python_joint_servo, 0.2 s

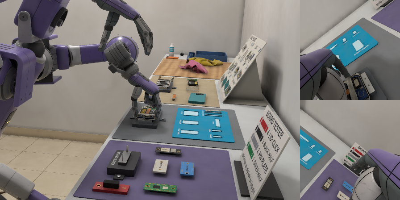R joints 28 130 51 112 -66 78 -129, 443 -199 282, 0 0 -100, 100 0 0, 96, tips 15 -12 123, 21 106 124, 4 106 125, -13 107 122. L joints 131 37 -84 127 60 -91 84, 493 49 36, 1 0 -100, -100 8 -1, 34, tips 15 -13 124, 14 -80 125, 6 -45 63, -10 -43 57. Torso joints 253. Base. Camera 554 -1121 396, -4 97 -26, 100 6 4
right.servo_j([0.485, 2.271, 0.897, 1.959, -1.150, 1.368, -2.259])
right.gripper.move(0.096)
right.move_thumb(0.015, -0.012, 0.123)
right.move_index(0.021, 0.106, 0.124)
right.move_middle(0.004, 0.106, 0.125)
right.move_ring(-0.013, 0.107, 0.122)
left.servo_j([2.292, 0.652, -1.468, 2.224, 1.056, -1.595, 1.465])
left.gripper.move(0.034)
left.move_thumb(0.015, -0.013, 0.124)
left.move_index(0.014, -0.080, 0.125)
left.move_middle(0.006, -0.045, 0.063)
left.move_ring(-0.010, -0.043, 0.057)
torso.move(0.253)
base.move(0.000, 0.000, 0.000)

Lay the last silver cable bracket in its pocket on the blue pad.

right.servo_j([0.487, 2.270, 0.898, 1.961, -1.150, 1.369, -2.258])
left.servo_j([2.300, 0.652, -1.458, 2.225, 1.065, -1.602, 1.464])
left.gripper.move(0.020)
left.move_thumb(0.018, -0.048, 0.115)
left.move_index(0.019, -0.045, 0.115)
